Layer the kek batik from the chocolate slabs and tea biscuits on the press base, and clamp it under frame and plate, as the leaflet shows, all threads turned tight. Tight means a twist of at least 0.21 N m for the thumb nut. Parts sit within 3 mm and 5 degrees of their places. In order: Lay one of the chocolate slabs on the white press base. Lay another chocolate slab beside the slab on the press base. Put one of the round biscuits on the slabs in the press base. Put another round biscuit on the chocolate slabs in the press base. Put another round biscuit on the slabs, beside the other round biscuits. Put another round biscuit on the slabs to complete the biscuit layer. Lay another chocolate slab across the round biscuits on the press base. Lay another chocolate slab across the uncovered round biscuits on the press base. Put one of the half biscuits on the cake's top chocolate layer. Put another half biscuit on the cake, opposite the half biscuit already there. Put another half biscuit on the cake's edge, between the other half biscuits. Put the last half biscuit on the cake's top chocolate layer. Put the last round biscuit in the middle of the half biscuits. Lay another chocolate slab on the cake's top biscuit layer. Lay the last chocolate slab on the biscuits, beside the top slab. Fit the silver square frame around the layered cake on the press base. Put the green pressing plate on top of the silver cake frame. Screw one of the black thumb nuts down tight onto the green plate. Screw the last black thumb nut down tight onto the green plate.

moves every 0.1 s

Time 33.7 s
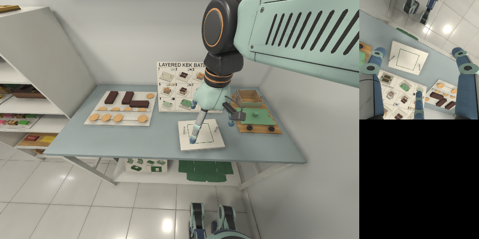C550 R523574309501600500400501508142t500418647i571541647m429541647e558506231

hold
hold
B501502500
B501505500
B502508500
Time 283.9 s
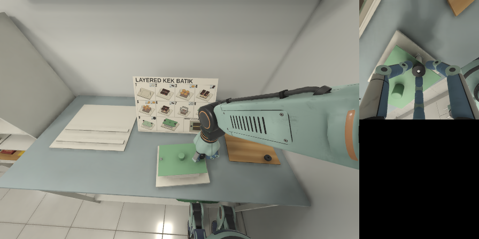C550 R526621302500600500522500403033t500475646i521512646m478512646e554507239

hold
R500500500500502500500t500505500i496498500m504498500
R500500500500504500500
R500500500500509500500t500505500i496498500m504498500
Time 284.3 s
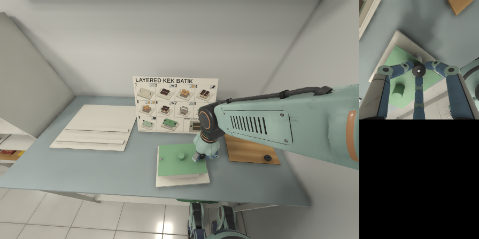C550 R526621302500600500520500402028t500478647i519511646m480511646e555507239

R500500500500518500500t500499500i496498500m500501500
R500500500500535500500t500499500i498499500m499500500
R500500500499550499500t500505498i496498498m505496498
R500500500499557499500t500509497i491496496m509494496
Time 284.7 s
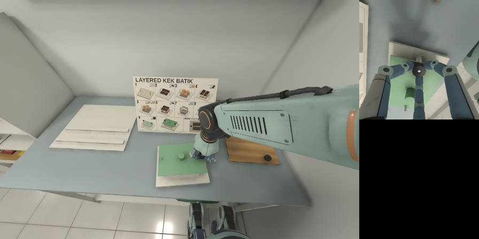C550 R526621302500600500472500404026t500479647i518508647m481512647e554507239

R499500500500558500500t500511496i487494494m513492494
R499500500500559500500i487495493
R500499500500559500500
R500499500500559500500i487496494
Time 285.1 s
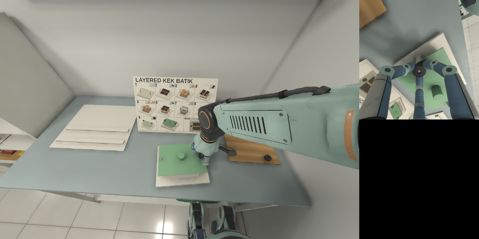C550 R526621302500600500408500460023t500482646i518507646m483511646e554507239

R499499501500559500500
R500499501499559500500
R500499501499558500500
R500499501500559500500
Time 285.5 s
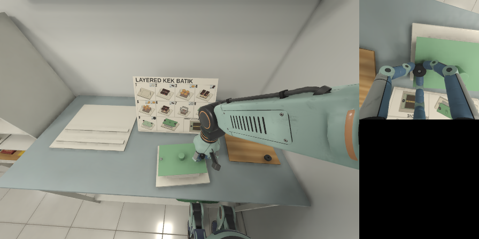C550 R526621302500600499410500544023t500482646i518508646m483512646e555507239

R500499501500559500500
R500499501500559500500i486497493m511491494
R500499501500559500500
R501499501500559500500
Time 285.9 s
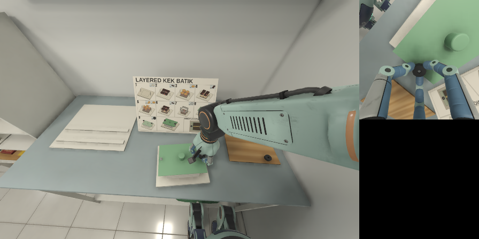C550 R526621302500600500467500594023t500481646i518508646m483511646e555507239

R501499501499559500500
R501499501499559500500
R501499501500558499500
R502499500500558499500
